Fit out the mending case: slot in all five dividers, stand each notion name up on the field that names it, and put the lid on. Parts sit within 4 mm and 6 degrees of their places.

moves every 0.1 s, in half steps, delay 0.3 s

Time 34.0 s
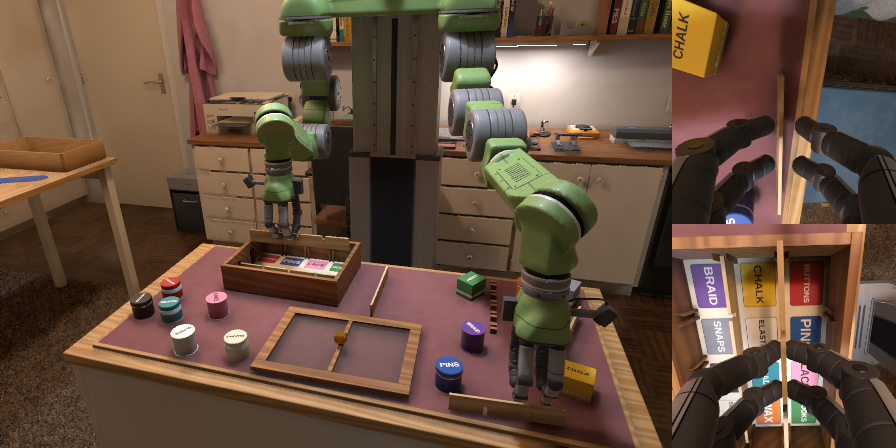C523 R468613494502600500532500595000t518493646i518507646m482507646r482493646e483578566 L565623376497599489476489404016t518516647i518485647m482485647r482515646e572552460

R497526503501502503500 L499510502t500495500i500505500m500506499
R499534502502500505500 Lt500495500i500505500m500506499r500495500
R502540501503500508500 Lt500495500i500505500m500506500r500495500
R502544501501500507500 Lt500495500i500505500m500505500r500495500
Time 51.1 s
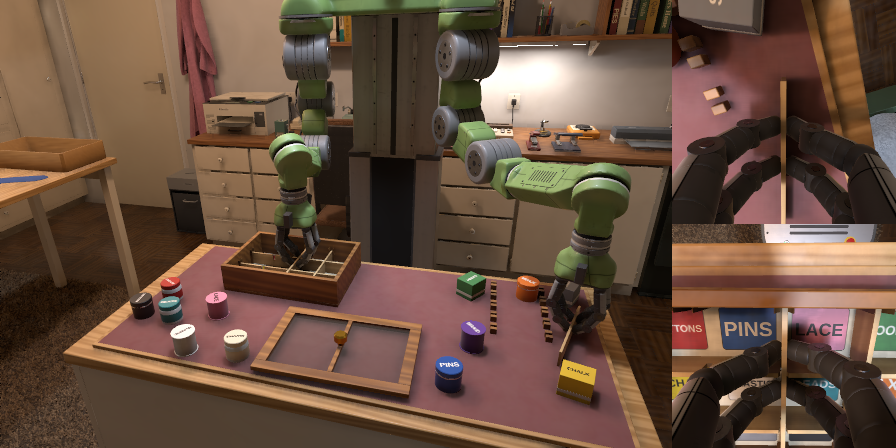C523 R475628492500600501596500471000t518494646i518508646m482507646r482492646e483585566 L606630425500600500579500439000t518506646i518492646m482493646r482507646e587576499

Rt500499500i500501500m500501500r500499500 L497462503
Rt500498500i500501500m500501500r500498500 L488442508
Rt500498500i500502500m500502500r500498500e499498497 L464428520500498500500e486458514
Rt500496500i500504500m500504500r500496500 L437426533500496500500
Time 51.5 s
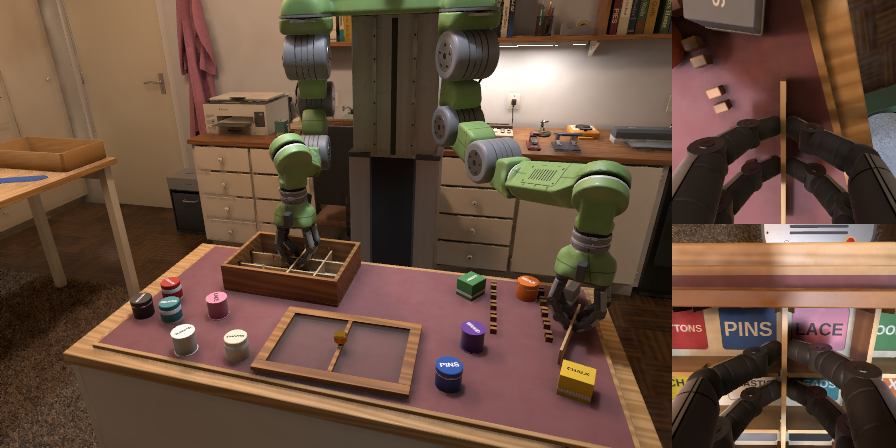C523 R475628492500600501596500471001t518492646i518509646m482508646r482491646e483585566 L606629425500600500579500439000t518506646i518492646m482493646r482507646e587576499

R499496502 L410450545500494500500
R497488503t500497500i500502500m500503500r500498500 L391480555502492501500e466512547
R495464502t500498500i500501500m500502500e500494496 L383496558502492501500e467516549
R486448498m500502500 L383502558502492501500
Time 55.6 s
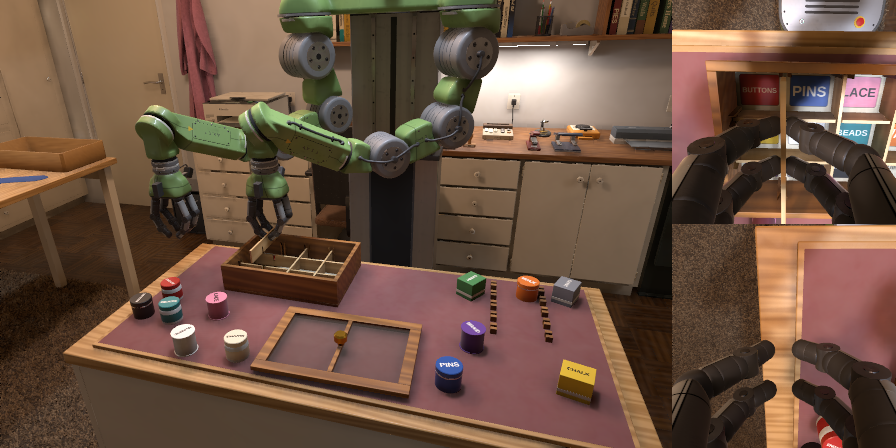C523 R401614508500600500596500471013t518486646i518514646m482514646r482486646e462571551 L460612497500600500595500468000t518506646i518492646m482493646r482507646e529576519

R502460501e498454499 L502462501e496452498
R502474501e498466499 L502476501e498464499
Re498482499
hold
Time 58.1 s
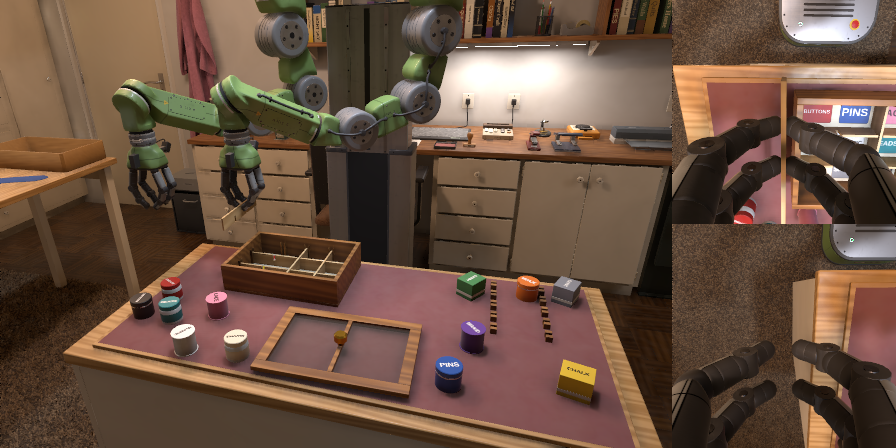C523 R383601525500600500596500471013t518486646i518514646m482514646r482486646e445559568 L442600514500600500595500468000t518506646i518492646m482493646r482507646e512563537

L515510489
L527520476e519504495
L544532462e531512489
L555538449e538518487
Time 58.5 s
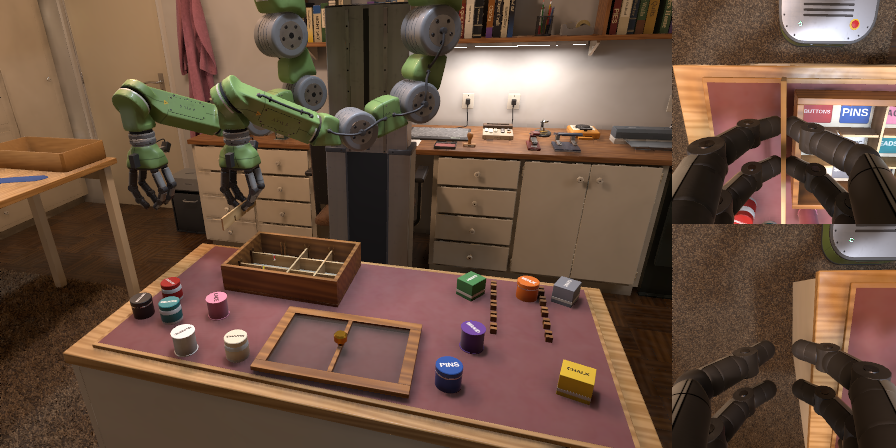C523 R384601525500600500596500471013t518486646i518514646m482514646r482486646e445559568 L442600514500600500595500468000t518506646i518492646m482493646r482507646e512563537

L560542444e538522487
L555536449e533520488
L545530460e523514490
L530522474e516506493
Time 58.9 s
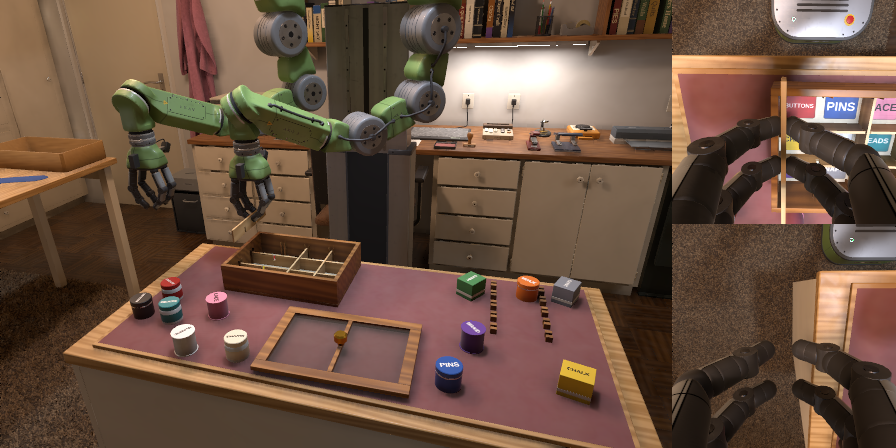C523 R383602525500600500596500471013t518486646i518514646m482514646r482486646e445559568 L450606506500600500595500468000t518506646i518492646m482493646r482507646e519567535

L514512486
hold
hold
L504500502
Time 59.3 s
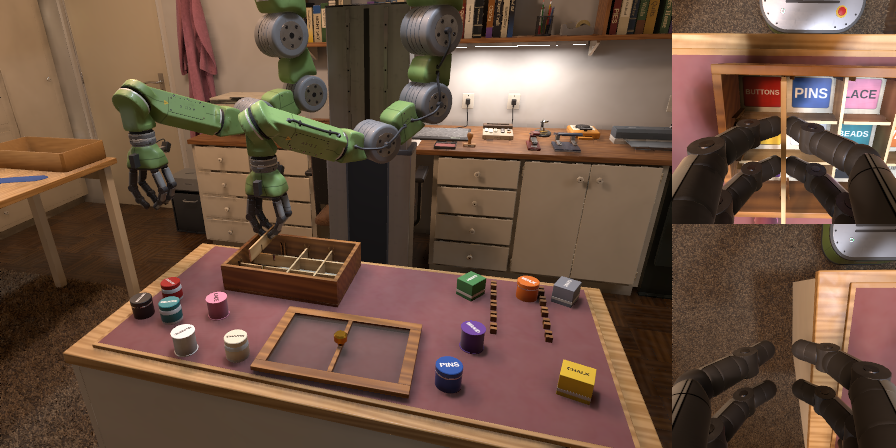C523 R384601525500600500596500471013t518486646i518514646m482514646r482486646e445559568 L460612497500600501595500468000t518506646i518492646m482493646r482507646e525571533

hold
L502502501
L500504500497502501500
L498506499493502501500
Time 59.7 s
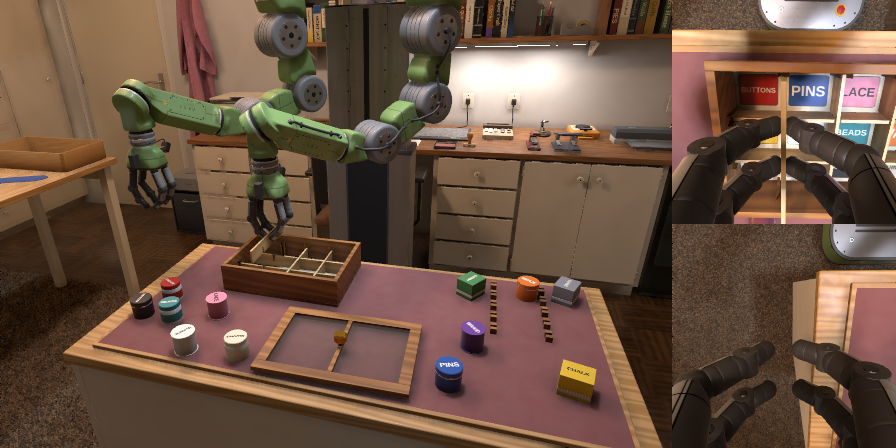C523 R383601525500600500596500471013t518486646i518514646m482514646r482486646e445559568 L460612497500600500595500468000t518506646i518492646m482493646r482507646e525571533

L501512503490502503500
L504516506488502504500
L507516509492500503500
L506514511
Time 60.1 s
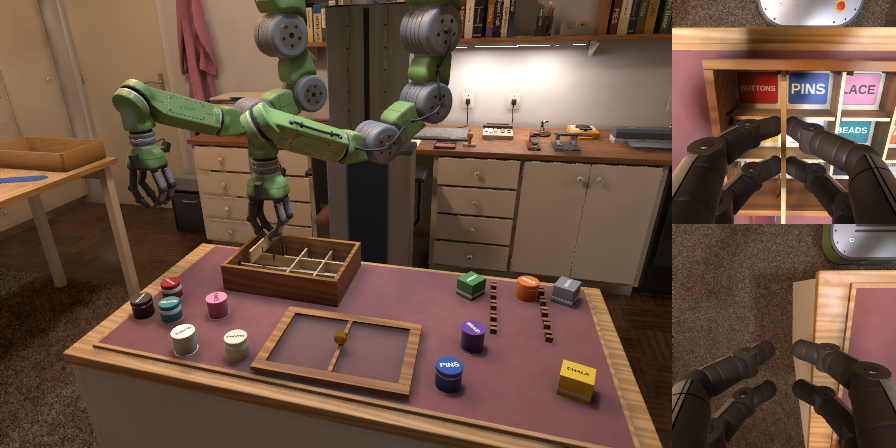C523 R383601525500600500596500471013t518486646i518514646m482514646r482486646e445559568 L460613496499600498594500467000t518506646i518492646m482493646r482507646e525571533

L503518508502500501500
L501524503505500498500
L501532498510500497500
L500538496512500496500
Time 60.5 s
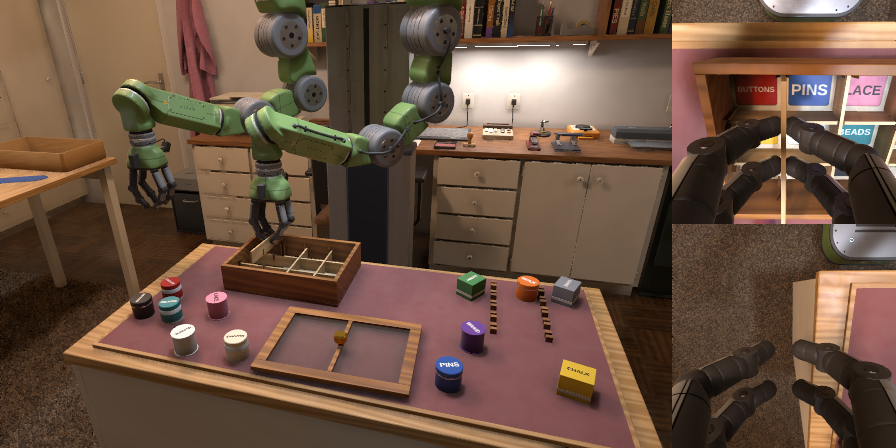C523 R383601525500600500596500471013t518486646i518514646m482514646r482486646e445559568 L460616497498600493594500467000t518506646i518492646m482493646r482507646e528575536

L502542496
L501540498503500499500
L502532501i500520490
L502522501
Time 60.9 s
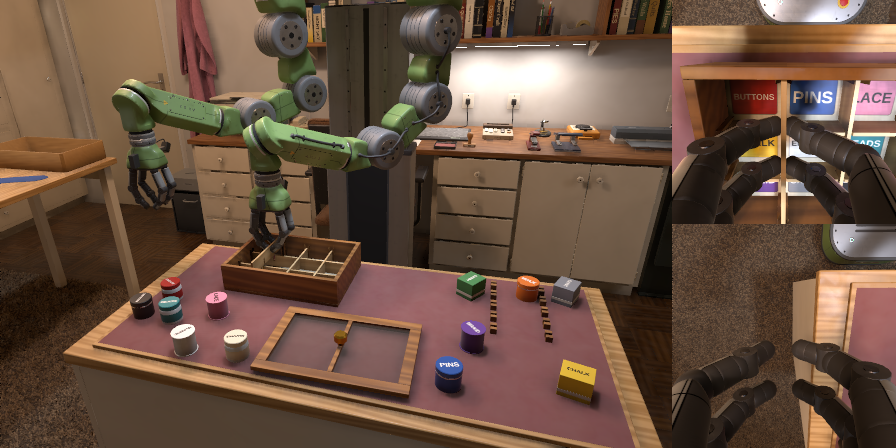C523 R383601525500600500596500471013t518486646i518514646m482514646r482486646e445559568 L460622497500600499594500466000t518507646i518492646m482493646r482507646e527575534

hold
hold
hold
hold
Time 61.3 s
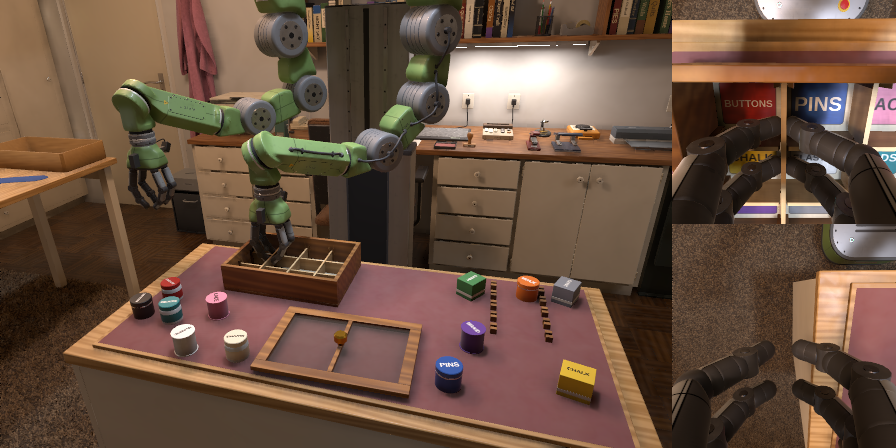C523 R383601525500600500596500471013t518486646i518514646m482514646r482486646e445559568 L460628497501600500594499466000t518507646i518492646m482493646r482507646e527577534

hold
L504502502
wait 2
Lt500490495i500515493m500515493r500486494
L504500502t500496498i500505498m500505498r500495498
Lt500501500i500499500m500499500r500501500
Lt500501500i500499500m500499500r500501500
Lt500502500i500499500m500499500r500502500
Lt500502500i500499500m500499500r500502500
Lt500504500i500497500m500497500r500504500
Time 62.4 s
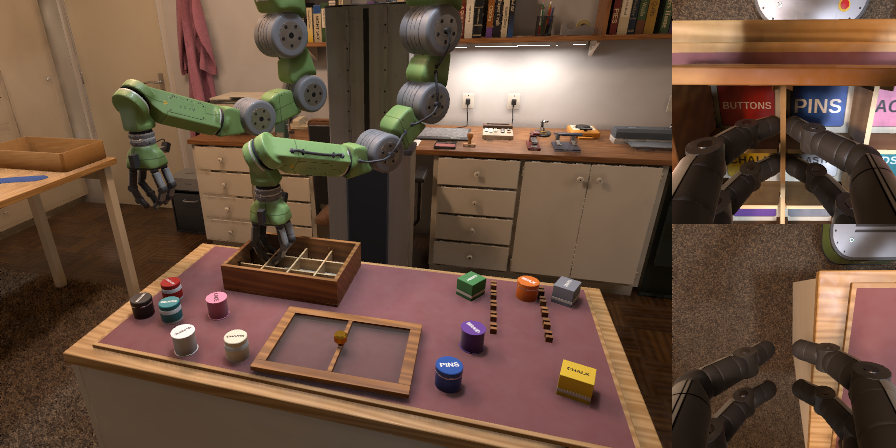C523 R383601525500600500596500471013t518486646i518514646m482514646r482486646e445559568 L460628497500600500594500466002t518508646i518490647m482491647r482509646e527577534

Li500496499m500496499
Li500498499m500497499
Lt500502500i500499500m500498500
R504502500t500497500i500503500m500504500r500497500 Lr500501500
R520504489t500495500i500505500m500505500r500495500 Lt500502500r500501500
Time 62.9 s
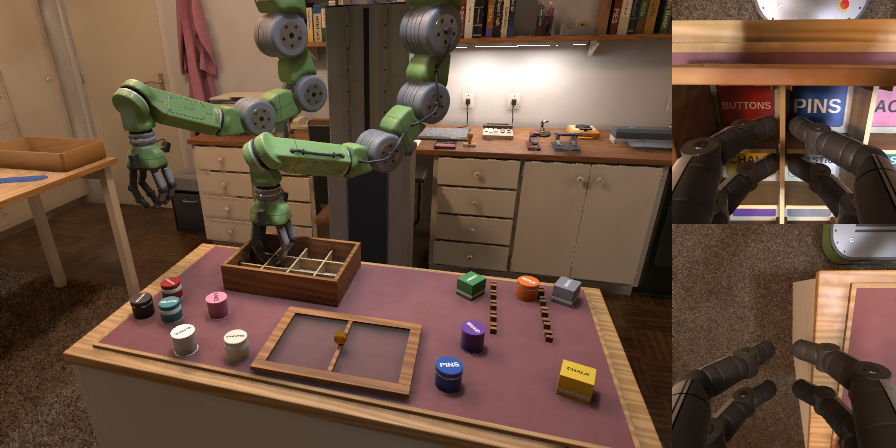C523 R383601525500600500596500471013t518486646i518514646m482514646r482486646e445559568 L460628497500600500594500466009t518512646i518487646m482488646r482512646e527577534

R538510475i500504500 Li500499500r500501500
R559514457
R574518446500502500500 L502500501
R588520443 L502494501
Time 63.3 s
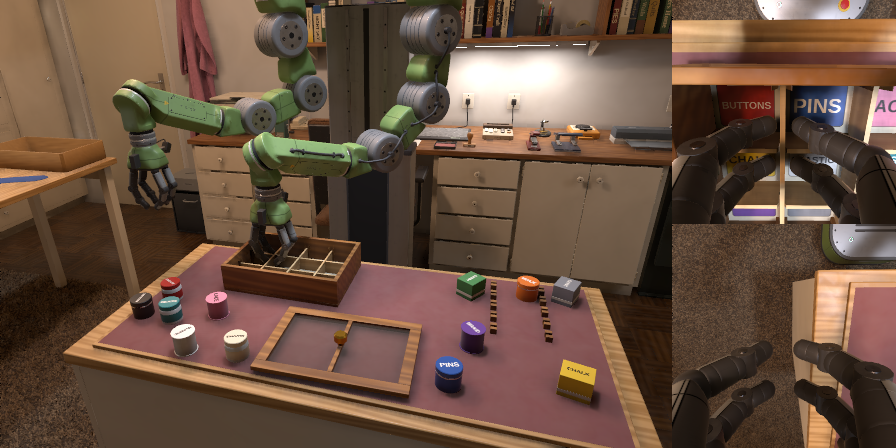C523 R385602524500600500596500471018t518483646i518517646m482517646r482483646e445559568 L460628497500600500594500466012t518514646i518486646m482486646r482513646e527577534

R598522445 L502486501
R602522451498502499500 L506464500500502500500
R605522454 L517444496500506500500t500504500i500497500m500496500r500504500
R608524458498502499500 L548440483500516500500t500509500i500491500m500491500r500510500
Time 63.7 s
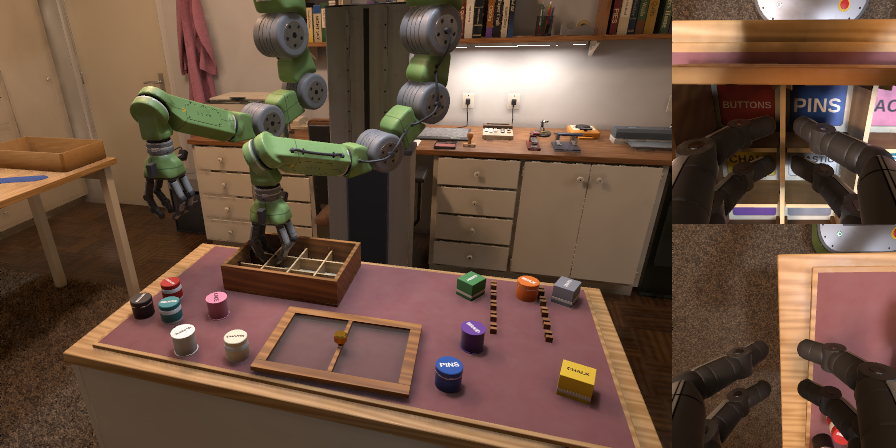C523 R399605514500600501595500470022t518481646i518519646m482519646r482481646e451563567 L460628497500600500594500466013t518514646i518485646m482486646r482514646e527577534

R605522459 L582450469502528501500t500514500i500486500m500486500r500515500
R599520463 L606472457502538501500t500516500i500483500m500483500r500517500
R587518467498502499500 L618492453501544498500t500512500m500487500r500513500
R567516473 L623502453499544497500
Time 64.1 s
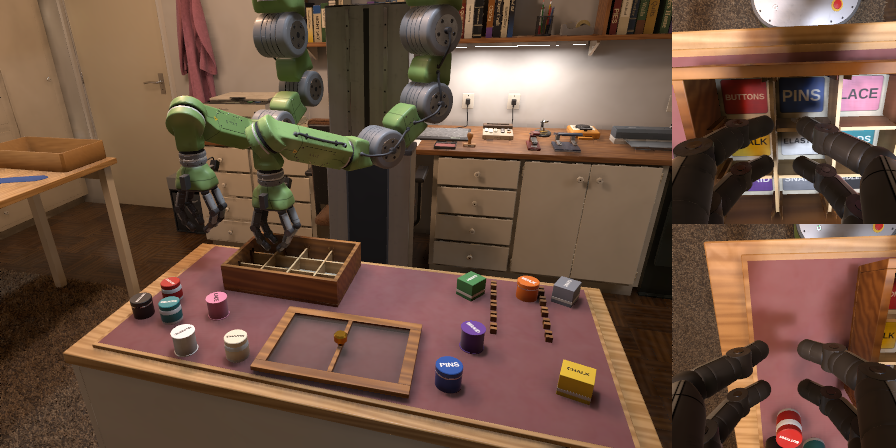C523 R421610503499600500595501469022t518481646i518519646m482519646r482481646e458568568 L464618495500600500592500461020t518518646i518482646m482483646r482517646e529574534

R546510482 L621504452499544497500
R525506493 L621504452499544497500
L621504452501544498500
L623504453501546498500
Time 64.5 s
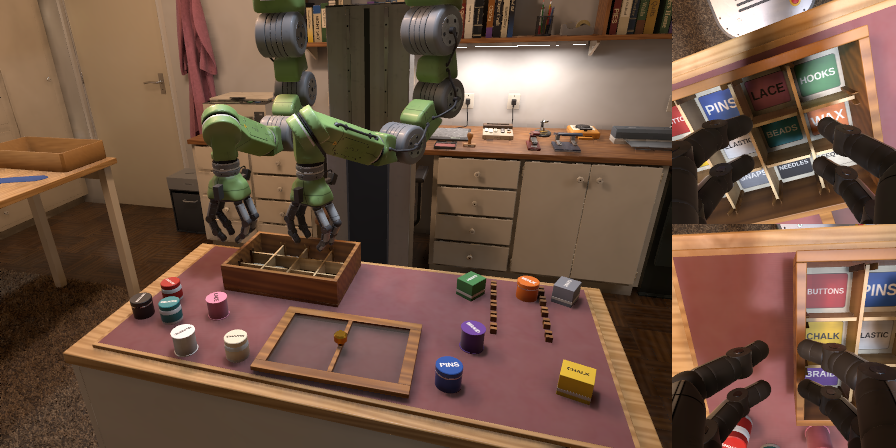C523 R439613496499600500595501468022t518481646i518519646m482519646r482481646e461572568 L488613486499600500577501436052t518534646i518466646m482467646r482534646e542573536

Re499498497 L623504453499546497500e529474508
L623504453499544497500
Re499486497 L624504456499544497500
L626506461499546497500
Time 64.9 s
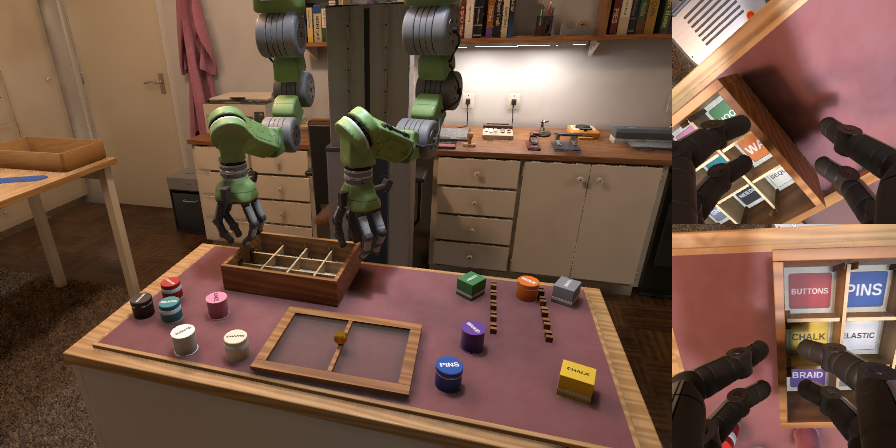C523 R442614495500600500595500468022t518481646i518519646m482519646r482481646e462572567 L513613476499600501552501415054t518535646i518466646m482466646r482535646e552571539

L627504465499548497500
L629504471499548497500
L630502473498546499500
L629502475498546499500
